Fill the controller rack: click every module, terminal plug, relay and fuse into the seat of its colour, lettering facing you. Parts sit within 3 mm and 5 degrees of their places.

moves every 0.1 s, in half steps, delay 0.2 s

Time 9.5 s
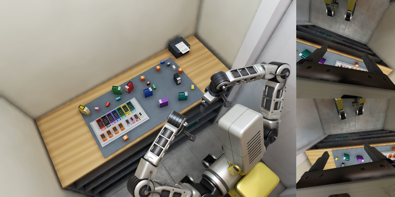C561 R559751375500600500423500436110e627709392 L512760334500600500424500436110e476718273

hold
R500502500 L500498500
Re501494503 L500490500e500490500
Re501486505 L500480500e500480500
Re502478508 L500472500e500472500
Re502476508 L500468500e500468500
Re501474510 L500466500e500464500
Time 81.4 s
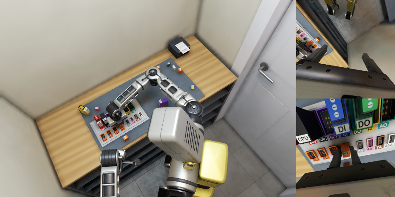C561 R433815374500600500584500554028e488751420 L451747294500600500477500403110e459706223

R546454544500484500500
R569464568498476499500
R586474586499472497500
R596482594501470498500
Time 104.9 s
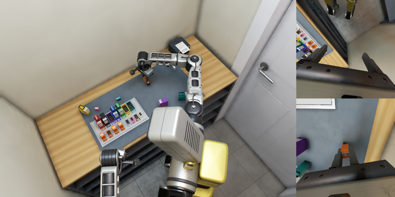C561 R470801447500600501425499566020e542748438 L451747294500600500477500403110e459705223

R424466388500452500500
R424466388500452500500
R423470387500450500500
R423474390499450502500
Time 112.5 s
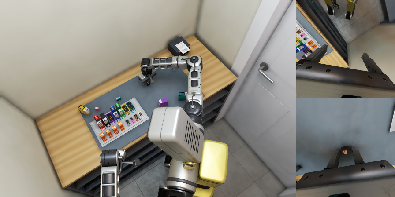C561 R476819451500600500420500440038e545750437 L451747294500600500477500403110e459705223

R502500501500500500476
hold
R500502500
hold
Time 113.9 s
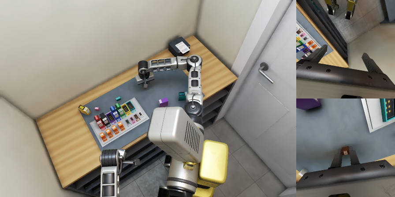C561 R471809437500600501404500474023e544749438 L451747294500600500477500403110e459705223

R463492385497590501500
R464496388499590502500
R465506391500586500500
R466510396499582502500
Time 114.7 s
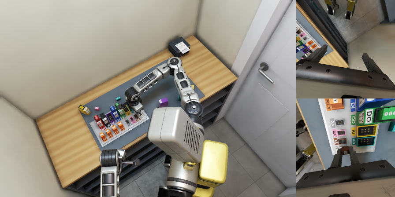C561 R458808392500600500439500579023e517750435 L451747294500600500477500403110e459705223

R498516499
R499514502
hold
hold
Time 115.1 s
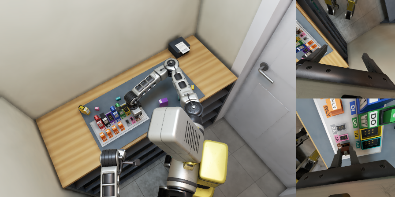C561 R457812389500600500446500584023e513752434 L451747294500600500477500403110e459705223

R502500501
hold
hold
hold
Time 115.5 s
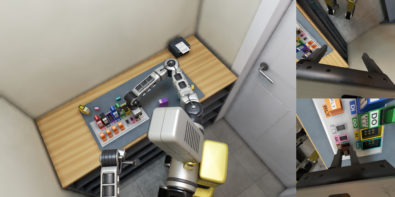C561 R457812389500600500446500584023e513752434 L451747294500600500477500403110e459705223

R500504500
R500510500
R500516500e498500499
R500522500e497502498
R500530500e498508499
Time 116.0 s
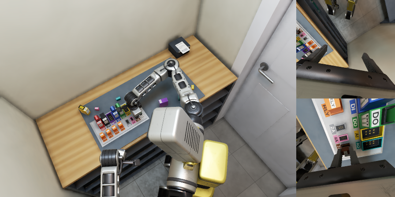C561 R457814390500600500446500584023e513752434 L451747294500600500477500403110e459705223

R502540501e498514499
R502540501e497512498
R502536501e498510499
R502520501e502504501
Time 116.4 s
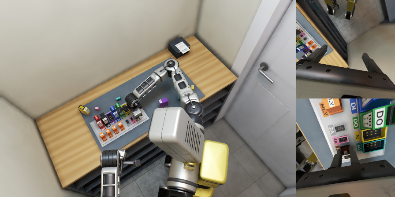C561 R457816389499600500446499584023e513753434 L452747294500600500477500403110e459705223

R502502501
R502498501
hold
hold
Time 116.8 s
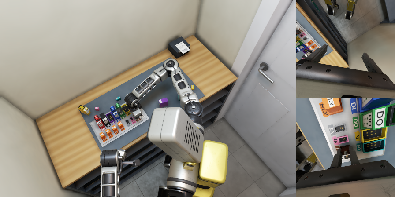C561 R457816390500600500446500584023e513752434 L451747294500600500477500403110e459706223

hold
R502498501500500500510
R502498501500500500508
hold
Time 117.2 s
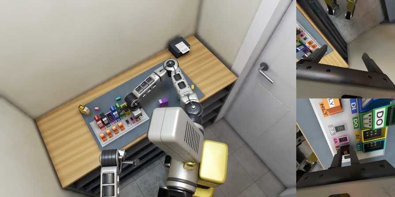C561 R457816390500600500446500584025e513752434 L451747294500600500477500403110e459705223

hold
hold
hold
R500478500
R504454505500500500507
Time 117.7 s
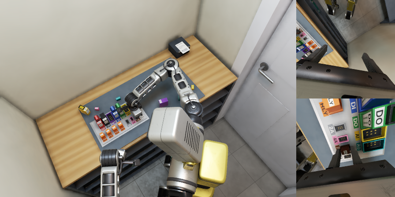C561 R457816390500600500446500584031e513752434 L451747294500600500477500403110e459705224

R521450527
R538460553500502500500
R557470580
R569478599500502500500
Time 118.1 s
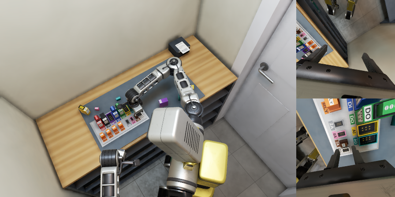C561 R460808393500600500446500584038e517750435 L451747294500600500477500403110e459705223

R578486608500504500500
R579492610
R579498610501504498500
R579502610
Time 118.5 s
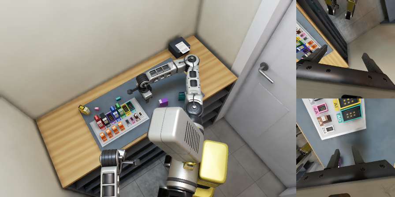C561 R476803418499600500448500586038e546749437 L451747294500600500477500403110e459705223

R578504611501504498500
R578506611e568502475
R579510610500502500500e555504477
R579510610500502500500e543504481
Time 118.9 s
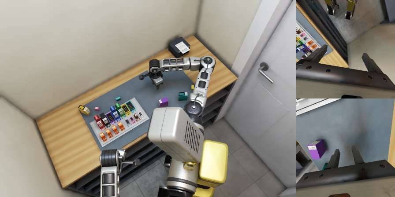C561 R493804442500600500451500587038e565748432 L451747294500600500477500403110e459706223

R578510611503504499500e531498486
R577512610503504499500e516498493
R573514604e505500499
R566514592500502500500e498502503
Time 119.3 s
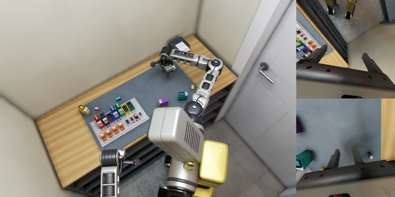C561 R509806466500600500453500588038e572748429 L451747294500600500477500403110e459705223

R551514572e490500506
R533514550501502498500e491500507
R515514525e492500505
R504512509e496500502
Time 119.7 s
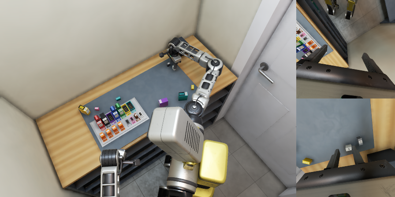C561 R520809481499600499454500589038e571748429 L451747294500600500477500403110e459705223

R499512502e499500502
R498512499e500500500
R498508499e500500500
Re500500500
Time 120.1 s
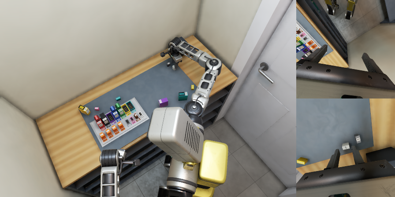C561 R521812483500600500454500589038e570748430 L451747294500600500477500403110e459705223

hold
hold
R499510502
R499522502
R499528502
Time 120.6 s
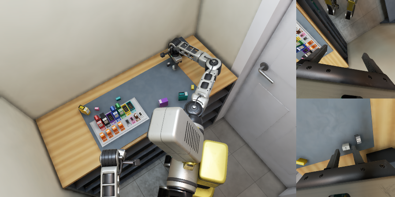C561 R521812483500600500454500589038e570748430 L451747294500600500477500403110e459705223

R497528501
R498522499
R500514500500500500476
R500506500
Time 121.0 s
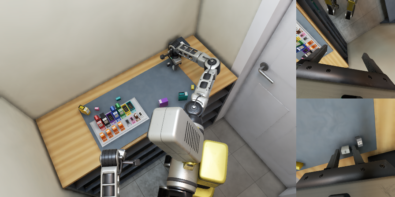C561 R521818483500600500454500589038e568749431 L451747294500600500477500403110e459705223

R500504500
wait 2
R497474494
R490448482500498500500
R469442454e522500490
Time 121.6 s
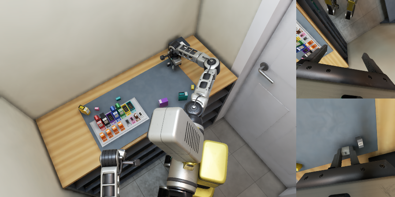C561 R521819483500600500455500589023e568748431 L451747294500600500477500403110e459705223

R450456424500498500500e517504491
R434468403500498500500e510502494
R427478392500496500500e499500502
R424486385e486500508
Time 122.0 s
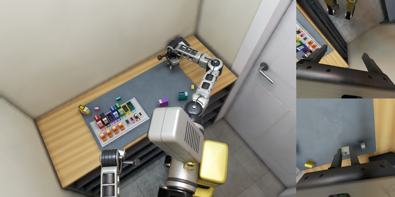C561 R515809474500600501453499588023e572748429 L451747294500600500477500403110e459705223

R423492383497496501500e473500514
R420498383497496501500e460500521
R420502383497496501500e444500525
R422504384498496499500e431500527
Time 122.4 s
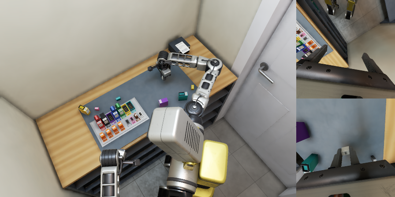C561 R500805450500600501451499587023e569748430 L451747294500600500477500403110e459705223

R422506384500496500500
R422508384499496502500
R424510385
R428510390499498502500
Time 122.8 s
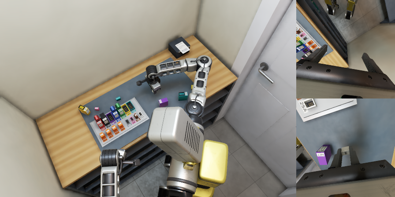C561 R483806425500600501449499586023e554748436 L451747294500600500477500403110e459705223

R435510401500496500500
R450512424
R465514449e440500495
R482512475
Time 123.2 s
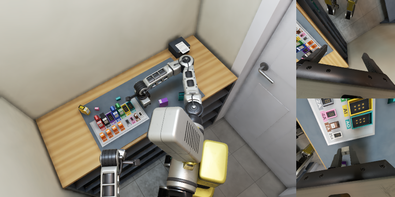C561 R468808401500600501446499584023e530750438 L451747294500600500477500403110e459705223

R493510491
R500512500
R501512503
R499508502
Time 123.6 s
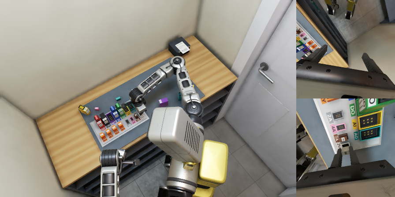C561 R464811394500600501446499584023e521750436 L451747294500600500477500403110e459705223

R500504500
hold
hold
hold
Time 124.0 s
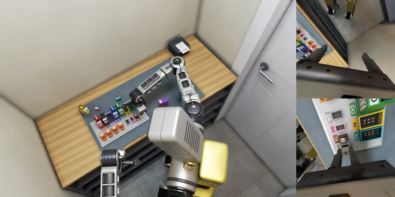C561 R464812394500600501446499584023e521750436 L451747294500600500477500403110e459705223

hold
R498502499
R495506497499500502500
R497514498
R498520499
R500530500
R500538500
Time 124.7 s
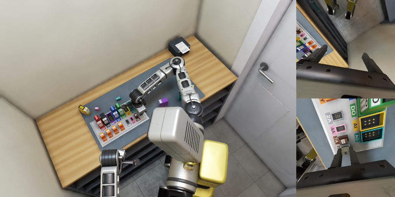C561 R463814394499600500446500584023e521751436 L451747294500600500477500403110e459705223

R500538500
hold
R500518500
R500502500
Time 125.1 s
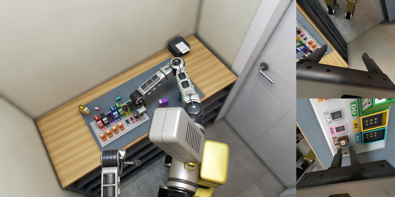C561 R463816394499600500446499584023e521752436 L452747294500600500477500403110e459705223

R500498500
hold
hold
hold
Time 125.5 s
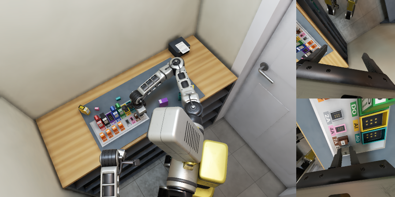C561 R463816394499600500446499584023e521752436 L451747294500600500477500403110e459705223

R500496500498500499510
R500496500500500500508
R500498500500500500500
hold
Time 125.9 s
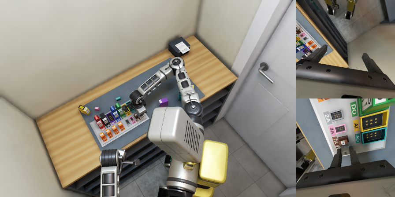C561 R463816394499600500446500584033e521752436 L451747294500600500477500403110e459705223

hold
hold
R500478500
R502458501
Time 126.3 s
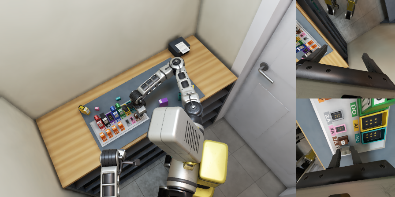C561 R463816394499600500446500584031e521752436 L451747294500600500477500403110e459705223

R510454515
R521462536500500500496
R537470568
R550480597
